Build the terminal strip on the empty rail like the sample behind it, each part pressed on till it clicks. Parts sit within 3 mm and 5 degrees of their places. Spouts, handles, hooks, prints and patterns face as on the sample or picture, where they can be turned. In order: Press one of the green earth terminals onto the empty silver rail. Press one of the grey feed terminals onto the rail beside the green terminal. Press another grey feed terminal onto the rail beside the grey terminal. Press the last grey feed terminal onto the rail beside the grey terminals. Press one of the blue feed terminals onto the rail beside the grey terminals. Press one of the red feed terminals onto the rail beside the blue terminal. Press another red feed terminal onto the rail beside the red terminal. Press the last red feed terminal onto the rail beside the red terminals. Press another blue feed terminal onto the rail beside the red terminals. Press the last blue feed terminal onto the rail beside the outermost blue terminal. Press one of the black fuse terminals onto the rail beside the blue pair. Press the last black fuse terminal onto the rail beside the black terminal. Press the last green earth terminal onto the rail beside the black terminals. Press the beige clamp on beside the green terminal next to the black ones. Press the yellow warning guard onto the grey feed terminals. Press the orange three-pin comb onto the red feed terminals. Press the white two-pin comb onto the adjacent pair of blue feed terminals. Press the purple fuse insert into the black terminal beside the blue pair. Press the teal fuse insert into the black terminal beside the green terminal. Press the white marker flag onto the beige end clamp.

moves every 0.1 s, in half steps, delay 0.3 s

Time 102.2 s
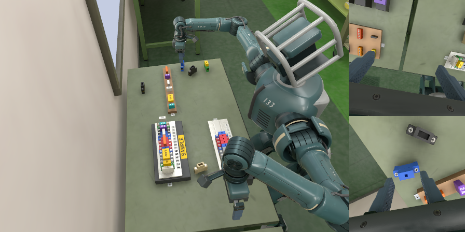C547 R490744583500600500485500401047e565698585 L522692346499600501492499600110e586672323

R499524503
R501508502
R500500500
hold
hold
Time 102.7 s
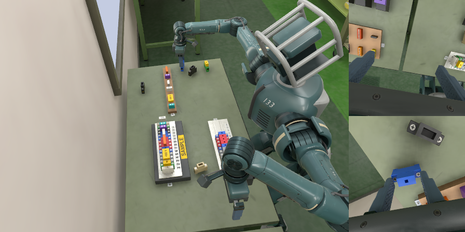C547 R490750584500600500487500401047e565698585 L522692346499600501492499600110e586672323

hold
R500500500500500500472
hold
hold
hold
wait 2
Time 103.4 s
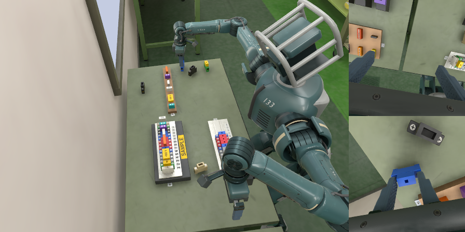C547 R490750584500600500487500401030e565698585 L522692346499600501492499600110e586672323

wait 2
R501480497
R503458490500502500500
R509440469500510500500
R517438444502518499500
R527446419502524499500
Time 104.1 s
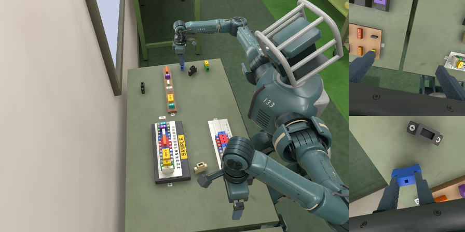C547 R490746583500600500486500401029e565698585 L522692346499600501492499600110e586672323

R531462402500528500500
R535476395498532501500
R534486393497532499500
R535492390497532499500
R534496388500532500500e480476493
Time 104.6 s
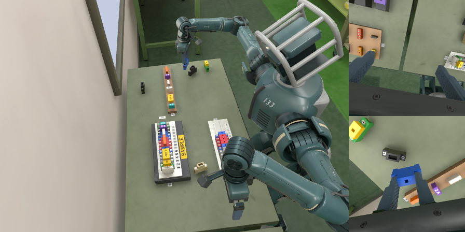C547 R498733559499600501462501408029e566697586 L522692346499600501492499600110e586672323

R534500388500534500500e473468491
R534500388498534501500e465462486
R536502388497532499500e456458480
R534500388497532499500e450450474
R534500388497532499500e441446465
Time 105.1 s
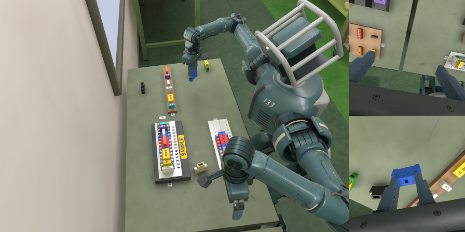C547 R506733533500600501438501421029e559691583 L522692346499600501492499600110e586672323

R534500388498534501500e435440454
R536502388498534501500e433434442
R536502386497532499500
R536502386497532499500
R534502386497532499500
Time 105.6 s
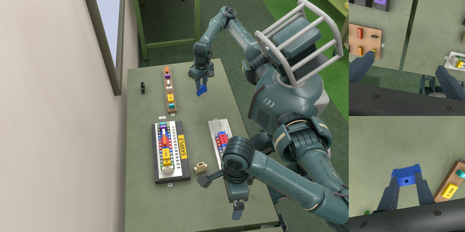C547 R515733504500600501418501443029e543676573 L522692346499600501492499600110e586672323

R534504386498534501500e440440394
R534508388498534501500e448444387
R536516388496532500500e457452377
R533522395496530500500
R524522422497522499500
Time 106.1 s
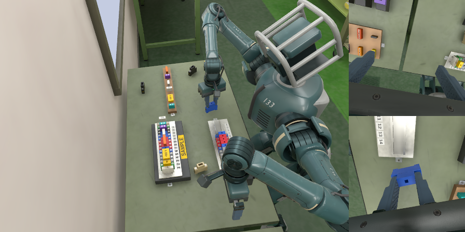C547 R525734475500600502405501470029e526660547 L522692346499600501492499600110e586672323

R514520452497514499500
R508532465497510499500
R509546469498508501500
R507534478
R503514492500502500500
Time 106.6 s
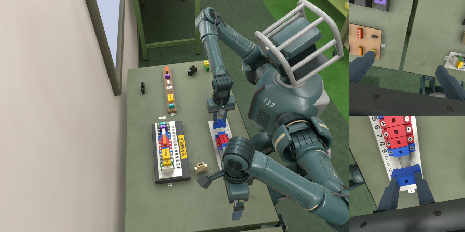C547 R530740457501600500401501487029e520655526 L522692346499600500492499600110e586672323

hold
hold
R500504494
R498510490
R499514492
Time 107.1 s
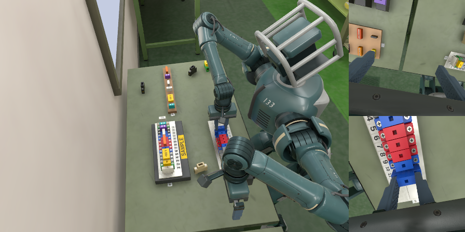C547 R531745455501600500401501490029e518656521 L522692346499600501492499600110e586672323

R499514498
R500518500
R500524500
R500528500
R500534500
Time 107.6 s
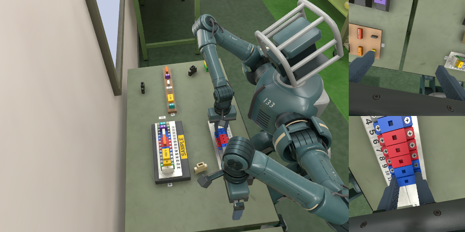C547 R531748453501600500401501490029e517658518 L523692346499600501492499600110e586672323

R500536500
R501534502
R499522503
R501512502e500498494
R501504502
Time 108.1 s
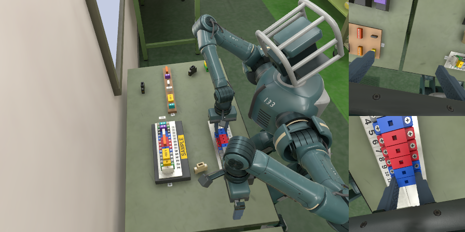C547 R531748453500600500401500490029e516658518 L523692346499600501492499600110e586672323

R500498500
R498496501
hold
hold
hold
R498498501502500499515
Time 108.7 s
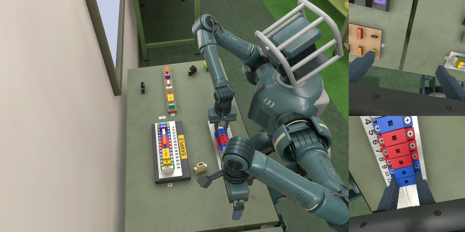C547 R531748453500600500401500490029e517657518 L522692346499600501492499600110e586672323

R498500501
hold
R503502501
hold
hold
hold
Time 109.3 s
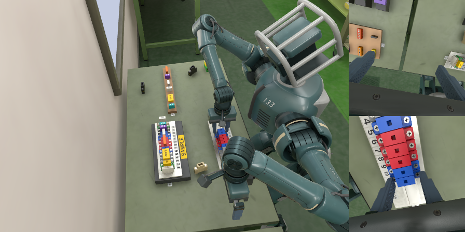C547 R531748453501600500401501490044e517657518 L522692346499600501492499600110e586672323

hold
R495482504500502500503
R489464511500506500500
R470460529498516501500
R449468547500526500500
R433482560500534500500
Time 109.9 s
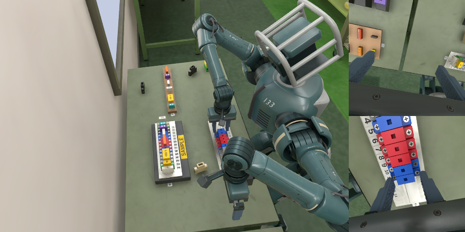C547 R530745454501600500400501492047e518656521 L522692346499600501492499600110e586672323

R427494566500538500500
R428500568500538500500e521514567
R428500568503538501500e521512556
R427500566503538501500e519514550
R427500566501538502500e517516545
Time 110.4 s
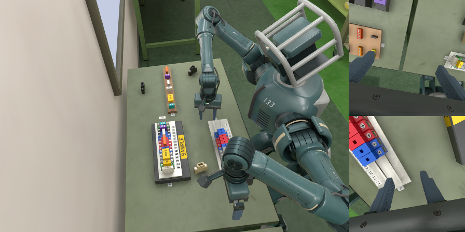C547 R514740470501600499402501521047e523658540 L522692346499600501492499600110e586672323

R427500566500538500500e516516541
R428500568500536500500e511526539
R428500568501536502500e503538535
R428502568503538501500e503534531
R427500566501538502500e499536526
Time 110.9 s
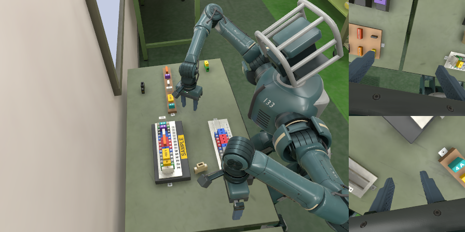C547 R494740487501600499416501553047e527664552 L522692346499600501492499600110e586672323

R427500566500538500500e499532520
R428500568500538500500
R428502568503538501500
R429500566503538501500
R429500566501538502500e484524498
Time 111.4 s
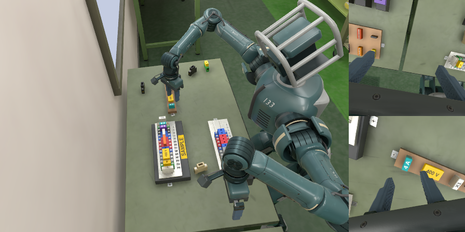C547 R475740506501600499439501579047e527672558 L522692346499600501492499600110e586672323

R427500566501538502500
R428502568500538500500
R427504566500536500500
R432504562501536502500
R448504548501528502500
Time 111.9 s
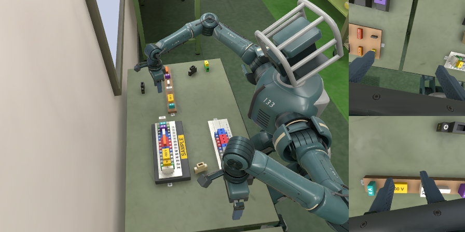C547 R456740524500600500471501596047e523677556 L522692346499600501492499600110e586672323

R462504534503518501500
R462510534503518501500
R457514538501522502500
R469512527500516500500
hold
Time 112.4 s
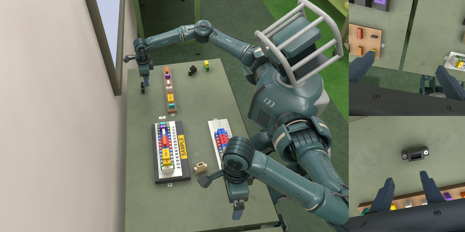C547 R442742536500600500495500600047e516682548 L522692346499600501492499600110e586672323

R498500501
hold
hold
R496508500501492502500
R494518500501486502500
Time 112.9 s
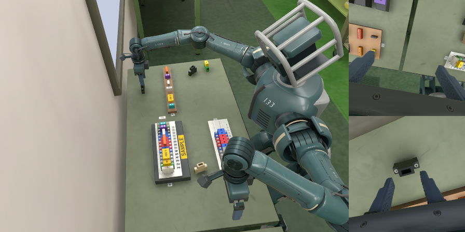C547 R438744540500600500502500600047e513685544 L522692346499600501492499600110e586672323

R494532500500490500500
R494536500
R498526501
hold
R500500500
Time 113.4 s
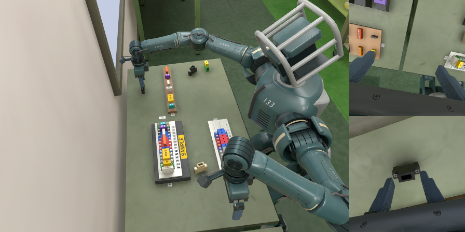C547 R437750540500600500495500600047e512688543 L522692346499600501492499600110e586672323

hold
hold
R500500500500498500472
hold
R500500500500500500500
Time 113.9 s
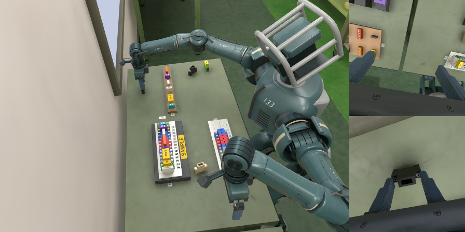C547 R437750540500600500495500600047e512689543 L522692346499600501492499600110e586672323

hold
hold
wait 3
R504480499
R508460493500496500500
R526446477500486500500
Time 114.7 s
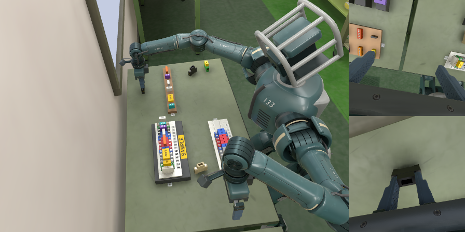C547 R437750540500600500495500600029e512689543 L522692346499600501492499600110e586672323

R547446461500476500500
R565454445500468500500
R573468438499464498500
R578482434497462499500e538470537
R578488434497462499500
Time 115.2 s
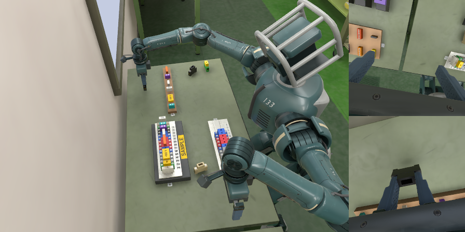C547 R446738532499600501479499598029e519680551 L522692346499600501492499600110e586672323

R578494434499462498500
R579496431499462498500
R577498432499462498500
R579500431499460498500
R577500432499462498500
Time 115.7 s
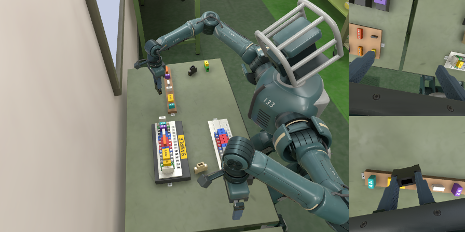C547 R464735517499600500450499587029e527674559 L522692346499600501492499600110e586672323

R577500432499462498500
R577500432497462499500e501484491
R577500432497462499500
R578500434500462500500
R578500434500462500500
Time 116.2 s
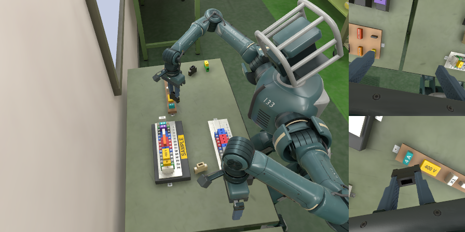C547 R485735499500600500423500564029e528672559 L522692346499600501492499600110e586672323

R578500434499462498500
R577502432499462498500
R577504432499460498500e477478451
R577508432499460498500e477476445
R578512434498462501500
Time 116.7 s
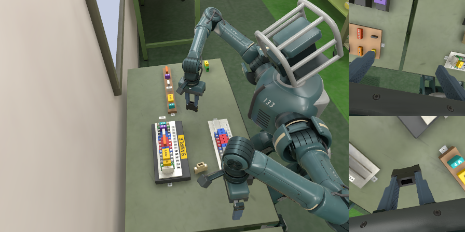C547 R505735481500600500406500534029e524668552 L522692346499600501492499600110e586672323

R575516437498464501500
R553512454499474498500
R532512471499486498500
R526526477499488498500
R526540477500486500500
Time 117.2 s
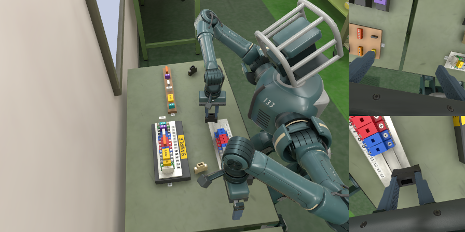C547 R525738464500600500400500499029e518663536 L522692346499600501492499600110e586672323

R518530485
R506510493
hold
hold
hold
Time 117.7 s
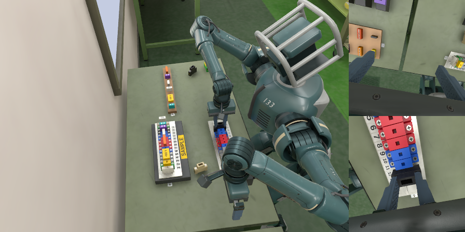C547 R531745459501600500401500490029e514665528 L522692346499600501492499600110e586672323

hold
R500506494
R500510489
R501512491
R499514496
R500518500
R501524502
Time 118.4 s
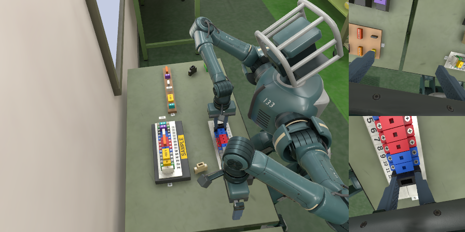C547 R531746458501600500401501490029e513665526 L522692346499600501492499600110e586672323

R501528502
R501536502
Re493510488
hold
R501522502
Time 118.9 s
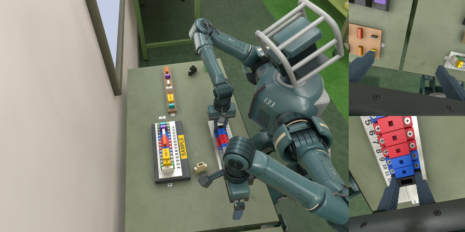C547 R531748457500600499400500490029e513666526 L523692346499600501492499600110e586672323

R501510504
R501504502
R501498502
R501496502
hold
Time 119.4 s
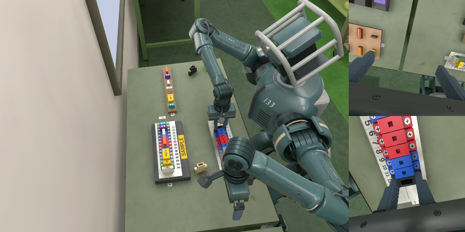C547 R531748457500600499400500490029e513666526 L522692346499600501492499600110e586672323

hold
R501498502502498499515
R501500502
hold
hold
hold
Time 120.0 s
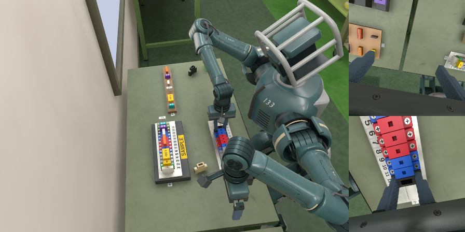C547 R531748457500600499401500490039e513665526 L522692346499600501492499600110e586672323

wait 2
R498486511500498500503
R495474526500496500500
R488474552500492500500
R480484576500488500500
R476492595500484500500e544520614
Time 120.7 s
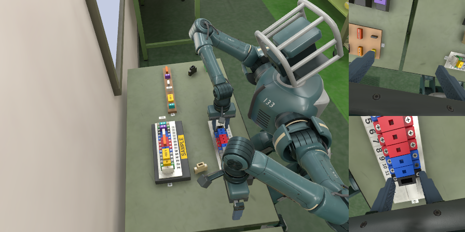C547 R531746459500600500401500488047e514665529 L522692346499600501492499600110e586672323

R475496604500482500500e558528617
R474498606502480499500
R474500606502480499500
R475500608502482499500
R475500608503482501500
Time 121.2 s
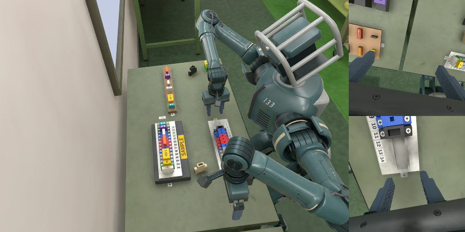C547 R525743481500600499403500476047e527671558 L522692346499600501492499600110e586672323

R472500607503482501500
R472500607503480501500
R472500607502480499500
R473500609502482499500
R474502606502482499500
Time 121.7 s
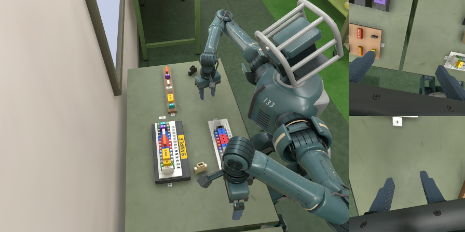C547 R519743509500600499409500459047e550688580 L522692346499600501492499600110e586672323

R474500606503482501500
R472500607503482501500
R473500609503482501500
R472502607502480499500
R473500602502482499500
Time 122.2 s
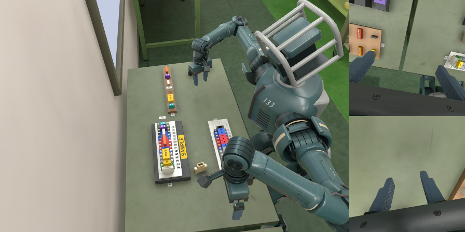C547 R512743536500600499417500444047e569700586 L522692346499600501492499600110e586672323

R479500579503486501500
R485500555503490501500e506512500 Le500500500
R485502555503490501500
R482502565500490500500
R490504547500494500500
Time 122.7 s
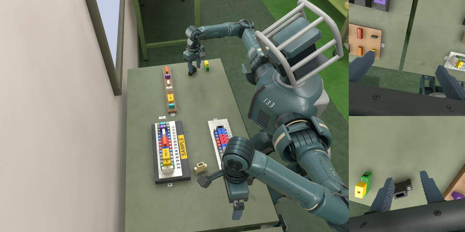C547 R506743562500600500427500432047e575704587 L522692346499600501492499600110e586672323

R496502517
hold
hold
hold
hold
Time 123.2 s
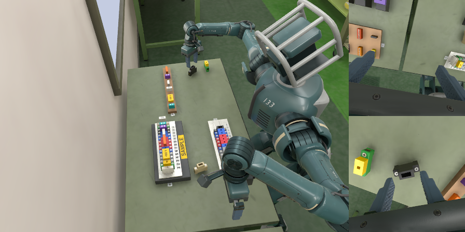C547 R504744571500600500430500428047e575705587 L522692346499600501492499600110e586672323

hold
R497498499
hold
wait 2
R501510502500496500500
R503520501
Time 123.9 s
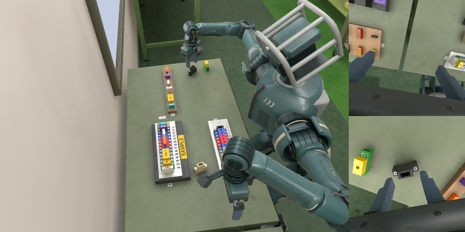C547 R503743570500600500430500428047e575705587 L522692346499600501492499600110e586672323

R503530501
R501534502500498500500
R501524502
R500510500
hold
hold
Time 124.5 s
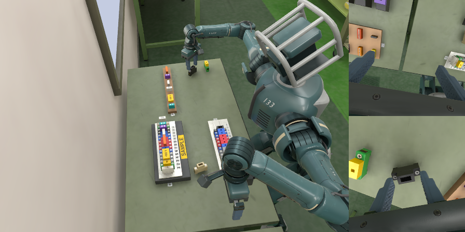C547 R504750571500600500432500427047e576706587 L522692346499600501492499600110e586672323

R500498500500500500472
hold
hold
hold
hold
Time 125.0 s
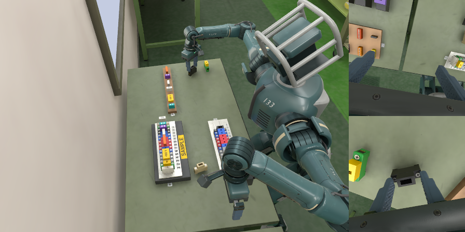C547 R504750571500600500432500427035e576706587 L522692346499600501492499600110e586672323

hold
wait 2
R500480496
R502460489500502500500
R508448465500508500500
R515448439500512500500
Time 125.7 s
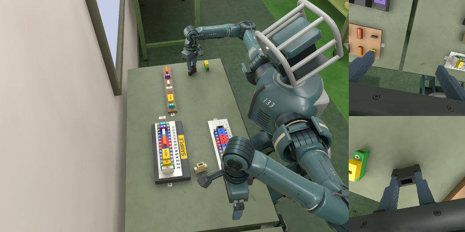C547 R504749571500600500432500427029e576706587 L522692346499600501492499600110e586672323

R521456415500516500500
R524470401499518498500
R526482394499520498500
R527488391500522500500
R528494389498522501500
